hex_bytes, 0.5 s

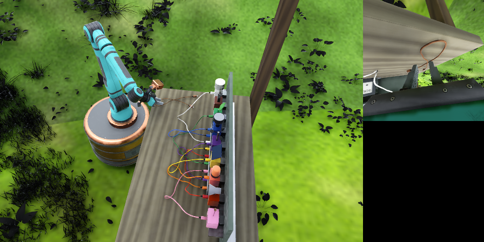R -132 1333 1274, 68 65 35, -46 0 89, 28. Base. Camera 2198, 1 77 64, 100 -2 0

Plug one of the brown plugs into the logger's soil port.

3B2776B01933837900BE9800800800
